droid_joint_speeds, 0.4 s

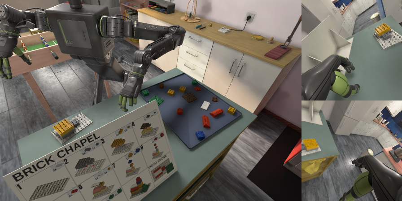R joints 109 47 -86 136 -105 92 -91, 379 -129 227, 0 0 -100, 100 0 0, 96, tips 15 -12 123, 21 106 124, 4 106 125, -13 107 122, -28 104 102. L joints 112 106 -117 131 69 -48 19, 370 374 103, 11 -3 -99, -97 22 -11, 41, tips 15 -19 124, 23 -75 125, 6 -75 125, -10 -40 66, -22 -39 59. Torso joints 415. Base. Camera 859 588 626, -71 -16 -69, -22 98 1

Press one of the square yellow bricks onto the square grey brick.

[-0.01, 0.00, -0.01, 0.01, -0.01, 0.00, 0.01, 0.00, 0.000, 0.000, 0.000, 0.000, 0.000, 0.000, 0.000, 0.000, 0.000, 0.000, 0.000, 0.000, 0.000, 0.000, 0.000, 0.05, 0.37, 0.12, -0.34, 1.16, -0.29, -1.84, 0.57, 0.000, 0.000, 0.000, 0.000, 0.000, 0.000, 0.000, 0.000, 0.000, 0.000, 0.000, 0.000, 0.000, 0.000, 0.000, 0.004, 0.000, 0.000, 0.000]
